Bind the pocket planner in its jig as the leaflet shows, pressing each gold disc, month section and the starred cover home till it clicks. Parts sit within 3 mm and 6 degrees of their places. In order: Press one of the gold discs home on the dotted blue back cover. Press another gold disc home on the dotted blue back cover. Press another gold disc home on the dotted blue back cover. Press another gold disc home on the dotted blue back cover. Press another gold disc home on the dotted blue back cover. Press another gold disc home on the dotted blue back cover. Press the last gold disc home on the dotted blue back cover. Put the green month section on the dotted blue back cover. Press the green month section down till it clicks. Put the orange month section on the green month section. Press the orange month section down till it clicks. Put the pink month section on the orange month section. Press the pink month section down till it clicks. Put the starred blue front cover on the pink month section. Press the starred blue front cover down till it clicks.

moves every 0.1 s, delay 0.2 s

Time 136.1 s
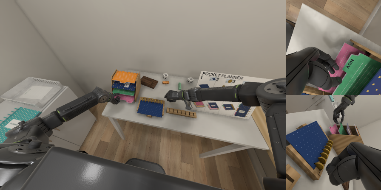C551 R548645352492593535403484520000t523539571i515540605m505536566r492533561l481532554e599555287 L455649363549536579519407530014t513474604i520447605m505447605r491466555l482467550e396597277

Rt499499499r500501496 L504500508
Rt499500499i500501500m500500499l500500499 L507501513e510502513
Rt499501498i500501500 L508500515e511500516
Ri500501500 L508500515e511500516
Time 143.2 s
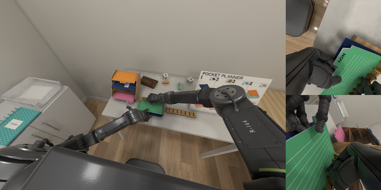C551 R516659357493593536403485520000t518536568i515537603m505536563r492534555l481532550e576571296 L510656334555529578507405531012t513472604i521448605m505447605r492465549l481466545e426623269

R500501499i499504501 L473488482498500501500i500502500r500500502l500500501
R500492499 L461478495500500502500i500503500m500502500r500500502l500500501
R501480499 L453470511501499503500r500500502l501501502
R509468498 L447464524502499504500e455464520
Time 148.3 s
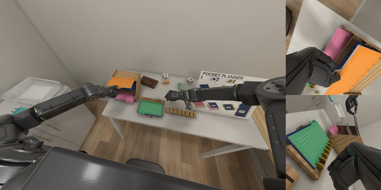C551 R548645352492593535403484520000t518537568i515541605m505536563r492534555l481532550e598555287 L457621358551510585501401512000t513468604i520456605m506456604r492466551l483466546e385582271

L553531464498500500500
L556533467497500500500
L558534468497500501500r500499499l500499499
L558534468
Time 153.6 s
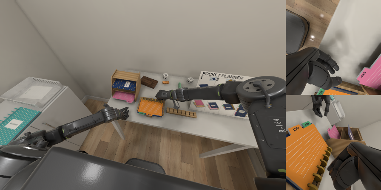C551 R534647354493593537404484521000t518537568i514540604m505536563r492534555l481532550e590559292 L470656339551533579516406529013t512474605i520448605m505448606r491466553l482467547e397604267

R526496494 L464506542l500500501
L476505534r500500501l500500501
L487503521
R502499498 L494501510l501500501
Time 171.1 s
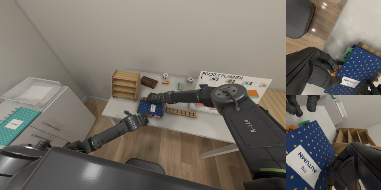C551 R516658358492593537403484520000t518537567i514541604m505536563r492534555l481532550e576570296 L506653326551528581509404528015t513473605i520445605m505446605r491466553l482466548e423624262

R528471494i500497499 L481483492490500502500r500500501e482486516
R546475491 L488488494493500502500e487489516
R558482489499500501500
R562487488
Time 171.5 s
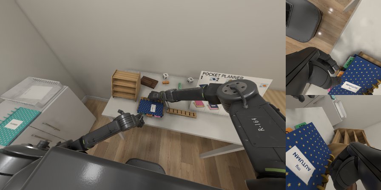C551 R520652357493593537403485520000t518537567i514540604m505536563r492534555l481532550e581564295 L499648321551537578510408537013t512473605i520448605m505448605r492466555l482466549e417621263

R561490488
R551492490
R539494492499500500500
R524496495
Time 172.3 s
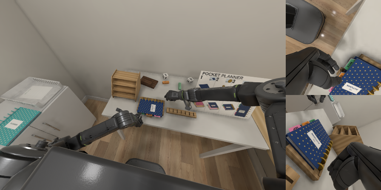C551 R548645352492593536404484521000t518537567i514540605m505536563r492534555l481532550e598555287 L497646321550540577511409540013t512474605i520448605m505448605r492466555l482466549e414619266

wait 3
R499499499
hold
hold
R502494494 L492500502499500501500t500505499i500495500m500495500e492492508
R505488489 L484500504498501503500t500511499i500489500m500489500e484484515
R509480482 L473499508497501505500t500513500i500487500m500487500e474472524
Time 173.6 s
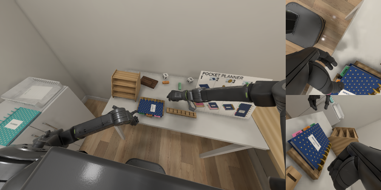C551 R550639347493593536403484521000t518537567i514540605m505536563r492534555l481532550e603550284 L489647323549545574517411543038t512486605i520435605m505435605r492466555l482466549e407612271

R513469473e517473476 L458500513495501509500e476463513
R511475477e516481477 L465499511496501507500e482469510
R508481482e514488481 L474499508497501506500e487476508
R505488489e508494489 L484499504
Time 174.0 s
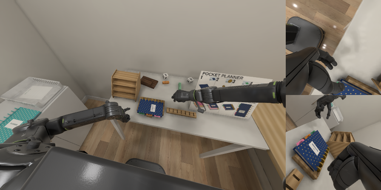C551 R555629338492593535403484520000t518537567i514540604m505536563r492534555l481532550e609541276 L475647327545554571526416547040t512487605i520434605m505434605r492466555l482466549e398598278

R503494494500500500500e504496494
L497500500
hold
hold
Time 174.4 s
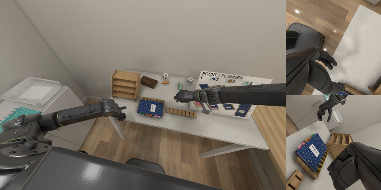C551 R556625335492593535403484520000t518537567i514540604m505536563r492534555l481532550e613538271 L470647329543557570530418549040t512487605i520434605m505434605r492466555l482466549e394592279

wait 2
Ri500501500
Rt500500507i499508502m500500503r500500501
Rt498493525i499524504m499502517r500499512l501499504
Rt496472536i500534503m498520535r499506532l500501522
Rt495457529i502539498m498546538r498537545l498521539
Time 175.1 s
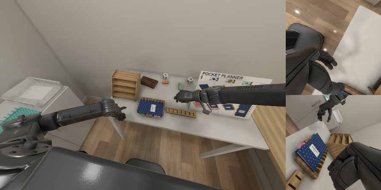C551 R557625335492593535403484520000t518537571i514544606m505536564r492534556l481532551e613538271 L470647329543557570530418549040t512487605i520434605m505434605r492466555l482466549e394592279

Rt497460513i501526496m499545525r498552535l494551532
Rt499474500i504516496m500534508r499545516l495553514
Rt500489498m500517500r500525501l498533499
Rr500512498l500512496
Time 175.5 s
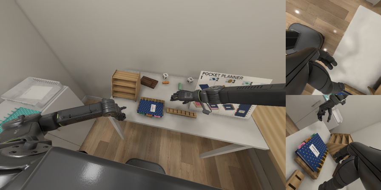C551 R557625335492593535403484520071t513497605i515583606m503578606r490572604l478563592e613538271 L470647329543557570530418549040t512487605i520434605m505434605r492466555l482466549e394592279

Rl500505498
Rm500501500l500504498
hold
hold
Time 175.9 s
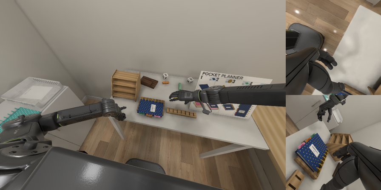C551 R557625335492593535403484520080t513490603i518585605m503590605r489589602l476586587e613538271 L470647329543557570530418549040t512487605i520434605m505434605r492466555l482466549e394592279

hold
hold
hold
hold
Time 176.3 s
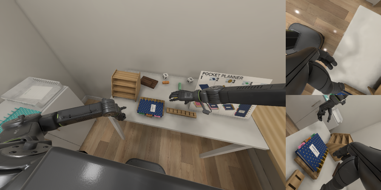C551 R557625335492593535403484520080t513490603i518585605m503590605r489590602l476588586e613538271 L470647329543557570530418549040t512487605i520434605m505434605r492466555l482466549e394592279

hold
hold
hold
hold
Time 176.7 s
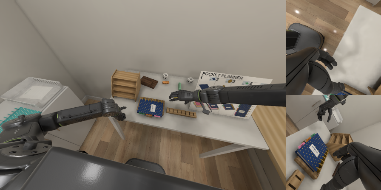C551 R557625335492593535403484520080t513490603i518585605m503590605r489590602l476588586e613538271 L470647329543557570530418549040t512487605i520434605m505434605r492466555l482466549e394592279

done
